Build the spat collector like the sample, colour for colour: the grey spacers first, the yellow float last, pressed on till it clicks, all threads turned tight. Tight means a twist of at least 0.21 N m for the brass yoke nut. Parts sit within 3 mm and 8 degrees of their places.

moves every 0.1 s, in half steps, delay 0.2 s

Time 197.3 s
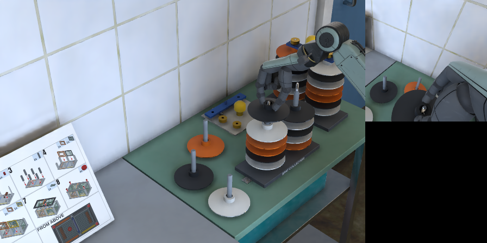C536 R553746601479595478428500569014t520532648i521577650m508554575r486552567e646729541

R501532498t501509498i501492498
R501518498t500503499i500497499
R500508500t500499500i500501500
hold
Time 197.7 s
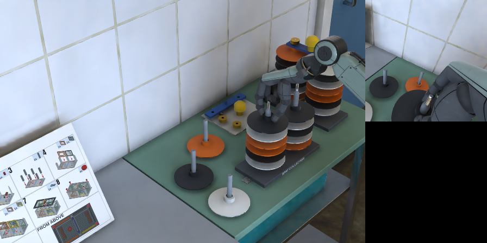C536 R553753601479595479428500569015t520531648i521577650m508554575r486552567e648729539

Rt500499500
Rt500499500i500501500
Rt500497500i500503500
Rt500494500i499508500m500499504r500499504
Ri499507500m500499507r500498506
Rt500498500m500501508r500499506
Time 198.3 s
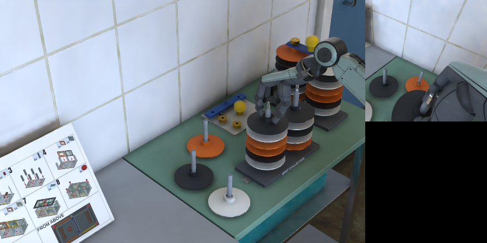C536 R553754601479595479428500570019t520529648i521580650m508554575r486552567e648729539

R500496500m500500507r500499507
R498474499m499500507r500499506
R495450497m499499505r500498505
R485442491r500499503
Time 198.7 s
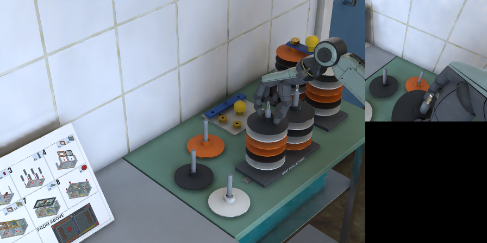C536 R553753601479595479428500570026t520525648i520587650m508553585r487550575e647729539

R471446482m500500502
R452464479
R435486479
R421508484
